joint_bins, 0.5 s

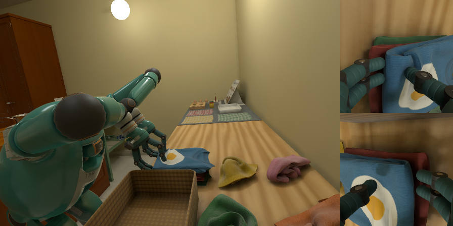R joints 129 58 -81 139 72 -91 -69, 438 -75 857, 50 -1 -87, -87 1 -50, 51, tips 0 -34 146, 12 34 147, -12 34 147. L joints 147 50 -98 134 -102 77 116, 433 33 859, 49 -1 -87, 87 -2 49, 25, tips 0 19 144, 12 -22 145, -12 -23 145. Torso joints 322. Base. Camera 623 -688 1156, -17 97 -18, 98 15 -12

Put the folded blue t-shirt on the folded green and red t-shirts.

129 130 137 124 155 132 121 102 128 128 128 128 128 128 128 127 128 127 133 136 125 153 124 115 98 128 140 129 128 119 129 128 119 129 128 128 128 128
